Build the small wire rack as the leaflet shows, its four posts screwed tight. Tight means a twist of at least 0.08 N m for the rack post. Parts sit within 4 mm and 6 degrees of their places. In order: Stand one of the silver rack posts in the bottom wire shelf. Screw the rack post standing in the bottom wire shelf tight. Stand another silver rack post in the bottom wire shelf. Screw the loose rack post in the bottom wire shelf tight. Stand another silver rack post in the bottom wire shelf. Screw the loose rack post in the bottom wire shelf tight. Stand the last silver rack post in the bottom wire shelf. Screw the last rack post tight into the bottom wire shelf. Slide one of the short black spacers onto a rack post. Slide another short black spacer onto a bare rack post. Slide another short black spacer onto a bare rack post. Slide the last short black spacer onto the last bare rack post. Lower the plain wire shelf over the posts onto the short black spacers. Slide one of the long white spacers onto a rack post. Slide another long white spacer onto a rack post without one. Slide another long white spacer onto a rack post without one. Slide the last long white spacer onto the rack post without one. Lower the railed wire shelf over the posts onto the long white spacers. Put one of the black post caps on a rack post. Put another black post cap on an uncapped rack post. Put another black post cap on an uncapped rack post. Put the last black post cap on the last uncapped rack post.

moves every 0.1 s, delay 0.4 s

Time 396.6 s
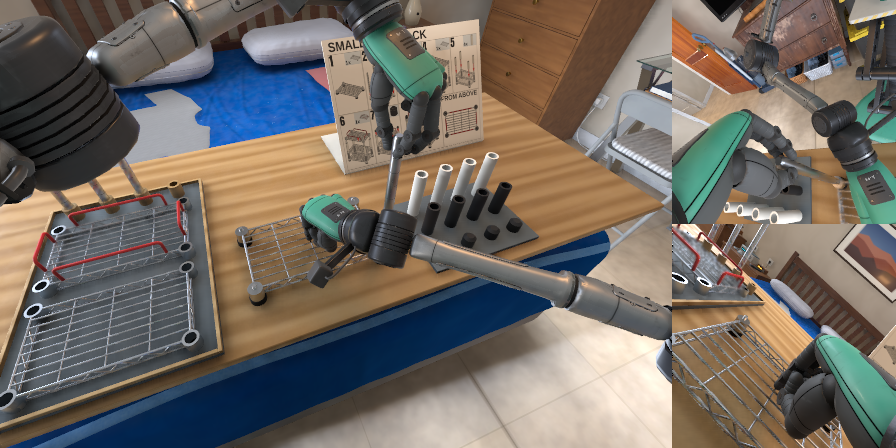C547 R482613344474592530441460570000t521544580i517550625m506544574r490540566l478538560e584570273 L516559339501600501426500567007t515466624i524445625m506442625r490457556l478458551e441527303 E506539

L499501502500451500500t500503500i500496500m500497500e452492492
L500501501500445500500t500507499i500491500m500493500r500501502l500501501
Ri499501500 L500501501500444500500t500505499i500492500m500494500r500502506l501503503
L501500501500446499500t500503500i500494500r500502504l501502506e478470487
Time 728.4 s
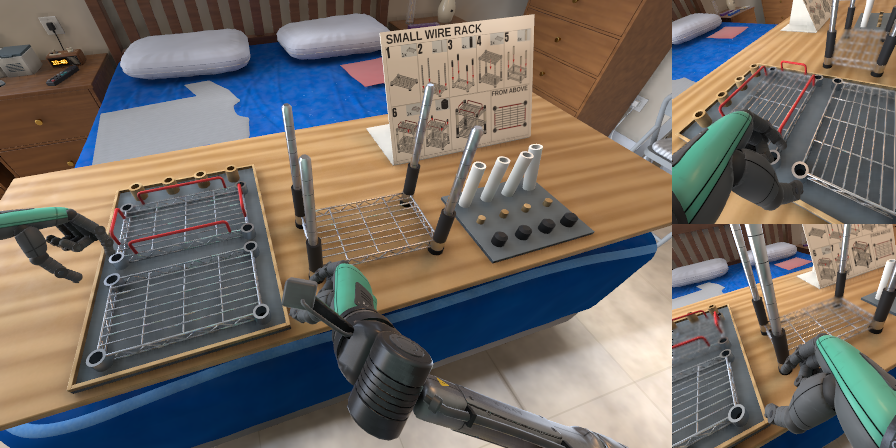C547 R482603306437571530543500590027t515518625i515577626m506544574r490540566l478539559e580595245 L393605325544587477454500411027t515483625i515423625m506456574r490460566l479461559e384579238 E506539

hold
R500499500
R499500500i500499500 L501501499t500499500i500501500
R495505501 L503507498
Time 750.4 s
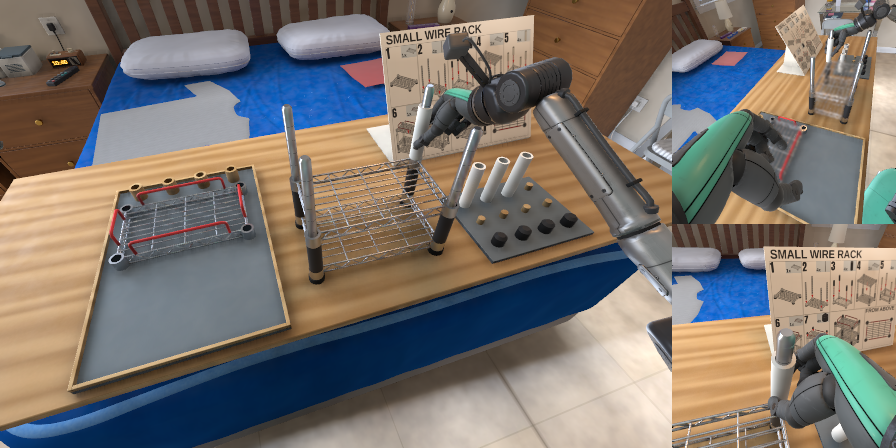C547 R534581377449585516526497597013t515527624i515566626m507544565r490542557l478541552e583572271 L396546317542588476450501414027t515483624i515424625m507456574r490460566l479460559e372555244 E506539

Rr500497504
Ri500500499m500499504l500500502
Rm499500502r500501504l501499503
hold
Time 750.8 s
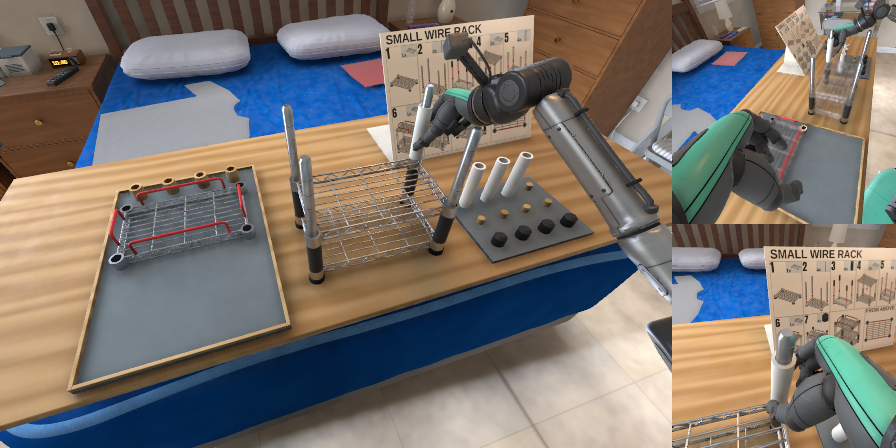C547 R534581377449585516526497597021t515522624i515571626m507545568r490542560l478540555e583572271 L396546317542588476450501414027t515483624i515424625m507456574r490460566l479460559e372555244 E506539

Rm500500501l501499502
hold
hold
R510496496t500496500i500504500
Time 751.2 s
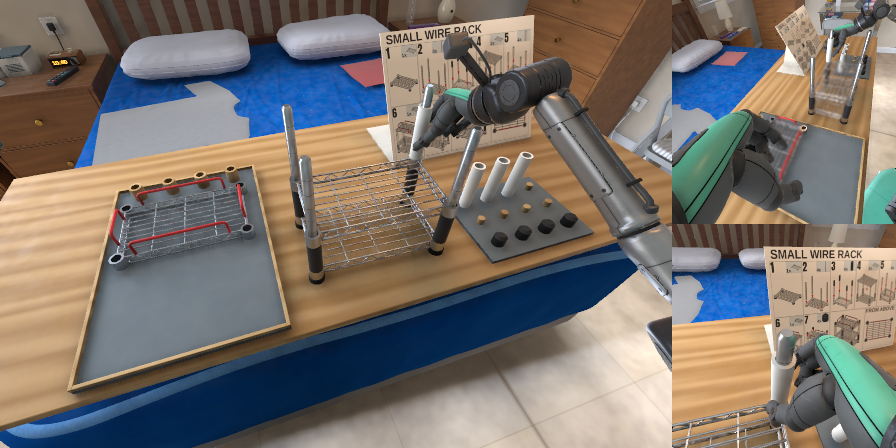C547 R534581377449585516526497597020t515522625i515571625m506544573r490539564l478540558e583572271 L396546317542588476450501414027t515483624i515424625m507456574r490460566l479460559e372555244 E506539

R521492493
R537491493e522495489
R547492495500501500500
R556495498500502500500
R558497501500502501500
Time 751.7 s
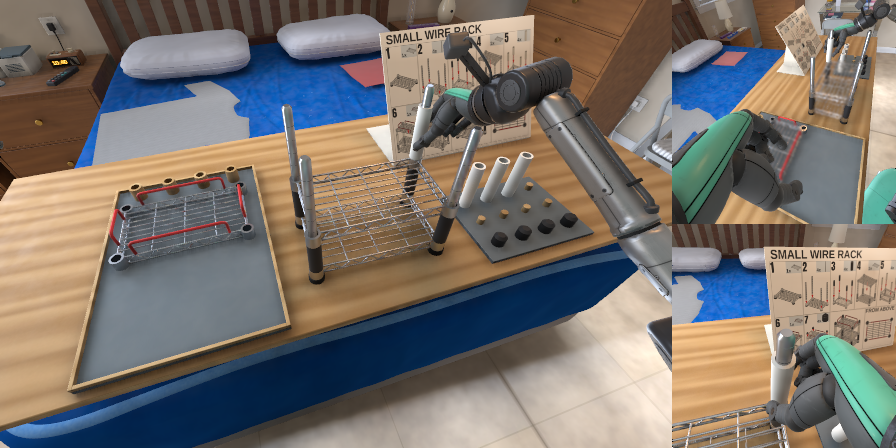C547 R535580376449585516526497597022t515521625i515573625m506544574r490540566l479539560e584572271 L396546317542588476450501414027t515483624i515424625m507456574r490460566l479460559e372555244 E506539

R560500503500502501500
R560500504499503501500
R560500504
R560501504500503501500
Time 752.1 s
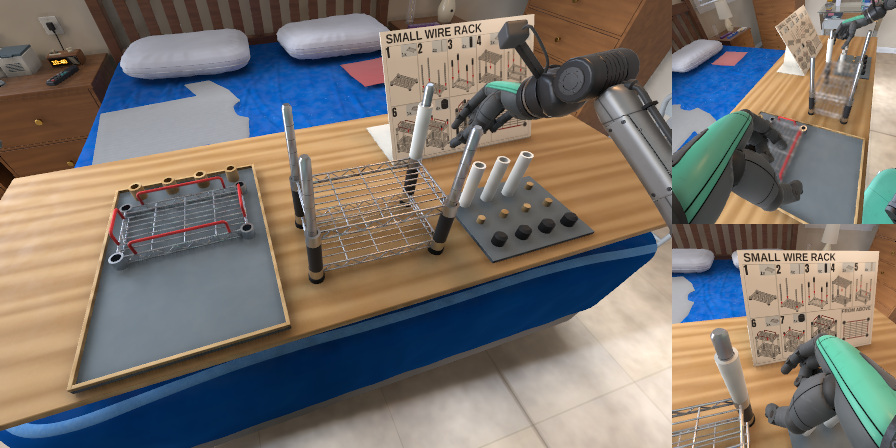C547 R552577374450585517527497596026t515518624i515576625m506544574r490540566l479539560e592569266 L396545317542588477450501414027t515483624i515424625m507456574r490460566l479460559e372555244 E506539

R558507503500503501500
R555516503500503500500
R543532502500503500500
R529545502500504501500
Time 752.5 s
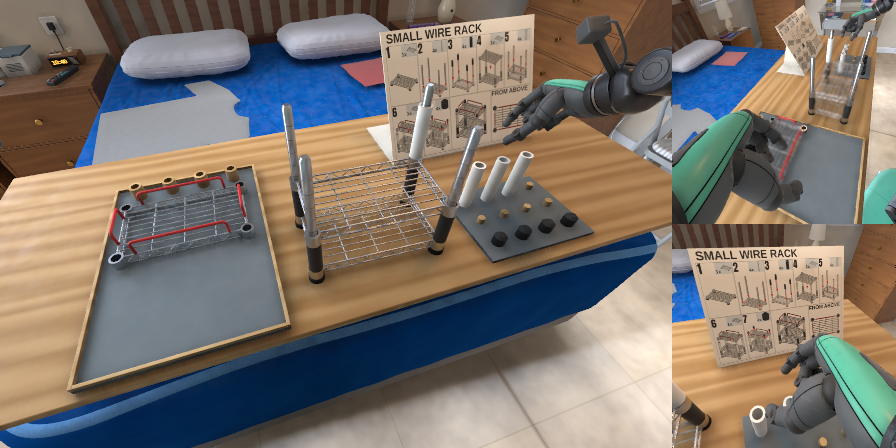C547 R577577376449584518530498595026t515518624i515576625m506544574r490540566l479539560e598566264 L396545317542588477450501414027t515483624i515424625m507456574r490460566l479460559e372555244 E506539

R515553501499504501500
R506549500
R500539499500502500500
R500527499
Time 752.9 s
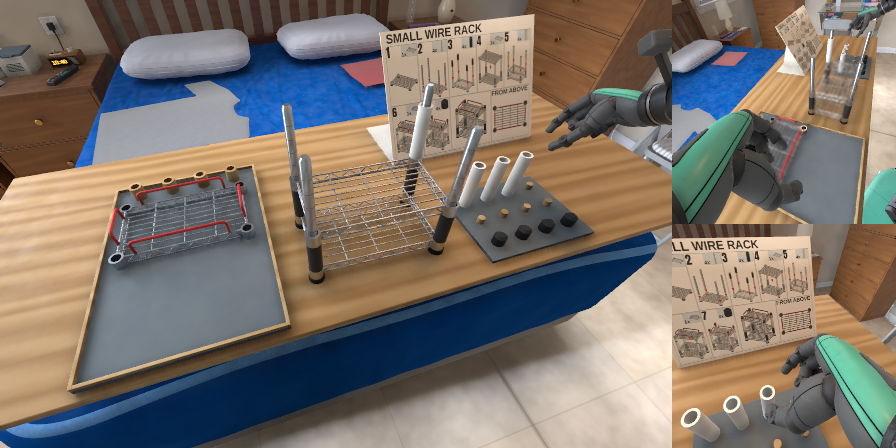C547 R598583377449583520534498594026t515518624i515576625m506544574r490540566l479539560e599563264 L396545317542588477450501414027t515483624i515424625m507456574r490460566l479460559e372555244 E506539

R500514500
hold
hold
hold
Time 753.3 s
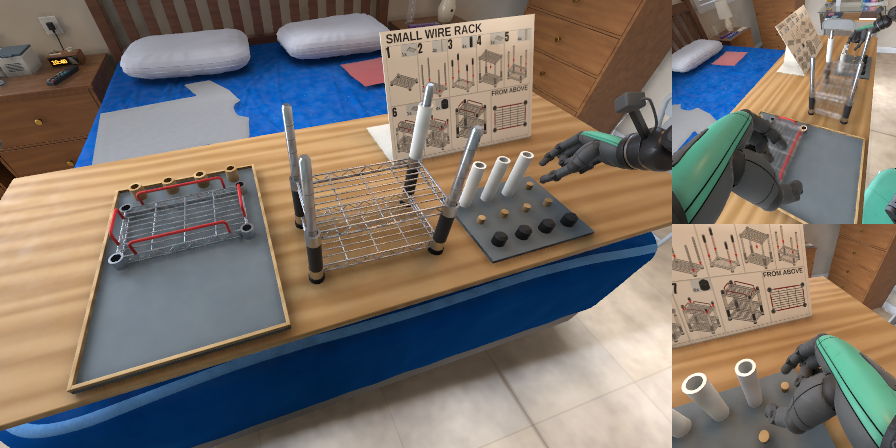C547 R602603377448583521537499593026t515518624i515576625m506544574r490540566l479539560e596568263 L396545317542588476450501414027t515483624i515424625m507456574r490460566l479460559e372555244 E506539

R494501502t500503500i500499500
R487503505t500507499i500495500m500500499r500500498l500500499
R481505508t500502500i500499500m499500500r499500500l500499500
R479505508t500502500i500498500l500500499
R481505507t500498500i500501500m500500501r500500501l500500501e496500504
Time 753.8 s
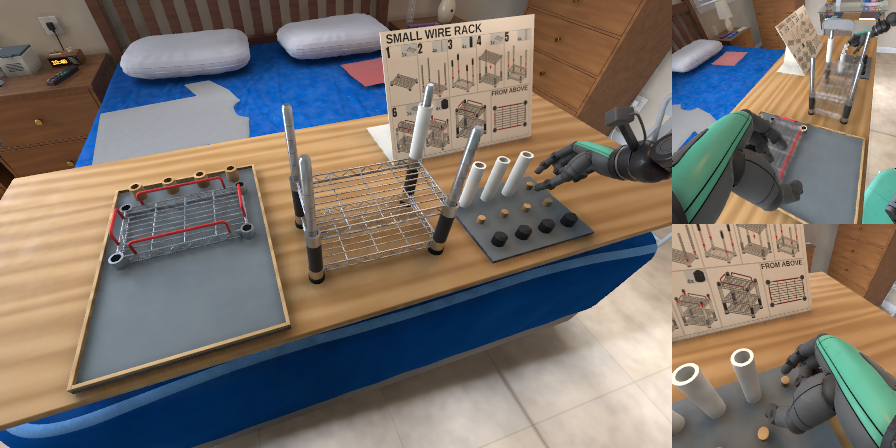C547 R602606377448583522538499593026t515518624i515576625m506544574r490540566l479539560e595570263 L396545317542588476450501414027t515483624i515424625m507456574r490460566l479460559e372555244 E506539

R486504505e497499503
R494501503t500498500e498499502
hold
R500500500
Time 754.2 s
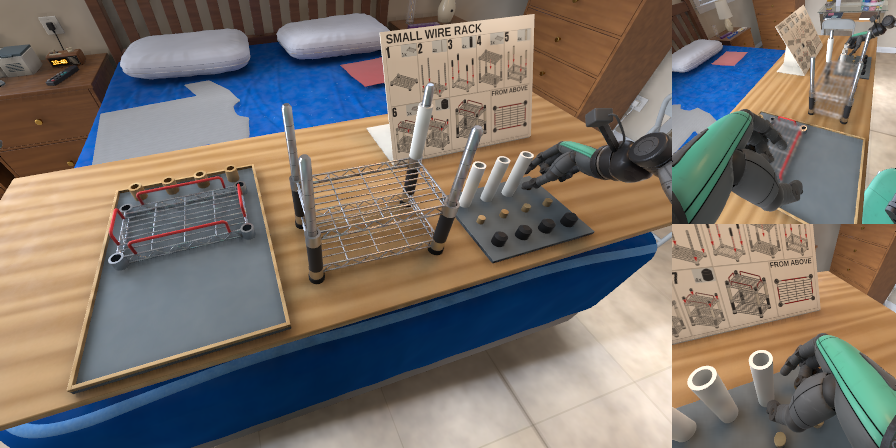C547 R596608380448583522538499593021t515522624i515573625m506544574r490540566l479539559e593571265 L396545317542588476450501414027t515483624i515424625m507456574r490460566l479460559e372555244 E506539

Rt500502500i500498500
Rt500505500i500496500
hold
Rt500504500i500496500
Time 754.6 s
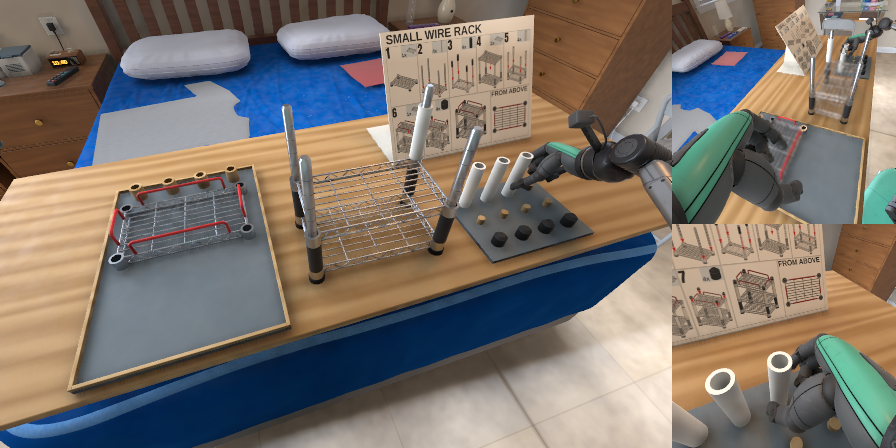C547 R592609382448583522538499593023t515520624i515574625m506544574r490540566l479539560e592571266 L396546317542588476450501414027t515483624i515424625m507456574r490460566l479460559e372555244 E506539

Rt500504500i500496500
Ri500496500
Rt500504500i500496500
Rt500504500i500496500
Rt500499500i500496500
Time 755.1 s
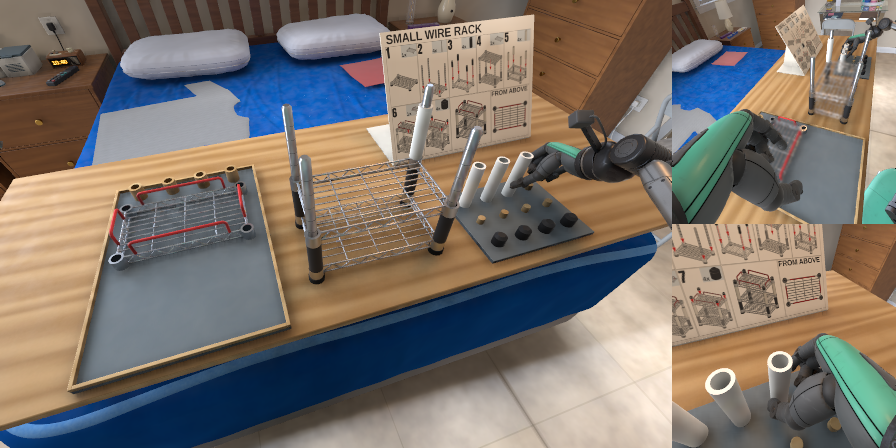C547 R592609382448583522538499593016t515525624i515570625m506544574r490540566l479539560e592571266 L396545317542588476450501414027t515483624i515424625m507456574r490460566l479460559e372555244 E506539

Rt500502499i500498499l500500499
Rt500507498i500495498m500500497r500501498l500500498
Rr500500497l501500497
Ri501495499m500500497r500500497
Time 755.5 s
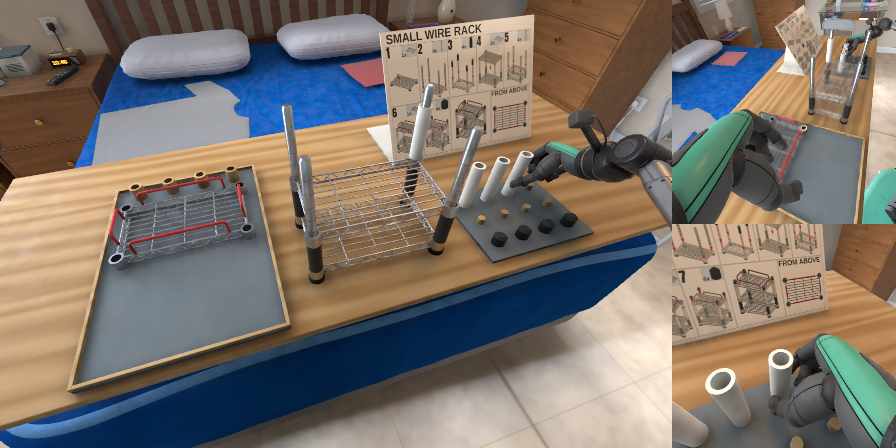C547 R592609382448583522538499593011t515529624i516566625m506544574r490540566l479539560e592571266 L396545317542588477450501414027t515483624i515424625m507456574r490460566l479460559e372555244 E506539

Rt501506499m500500497r500500497l501501497
Rm500500497r500500497
Ri500494499m500500497r500500497l500500498
Rm500500497r500500497l500500498
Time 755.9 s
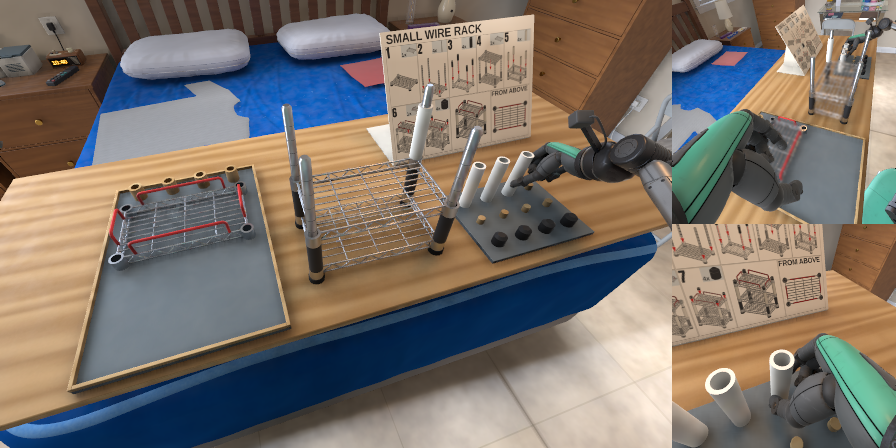C547 R592610382448583522538499593010t515529624i515565625m506544572r490540564l479539558e592571265 L396545317542588476450501414027t515483624i515424625m507456574r490460566l479460559e372555244 E506539

R500498500
R500490500m500500497r500501498l500501498
R500480498
R500469490
